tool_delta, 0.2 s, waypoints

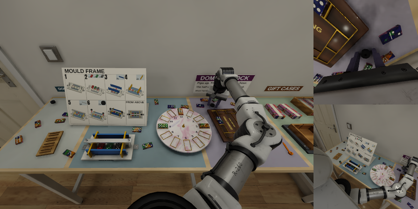R 353 520 590, 4 99 10, -89 0 46, 37. Base. Head 6 41. Camera 1385, 0 66 75, 100 0 0

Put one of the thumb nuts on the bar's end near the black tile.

R500500499501500501463 B500500500
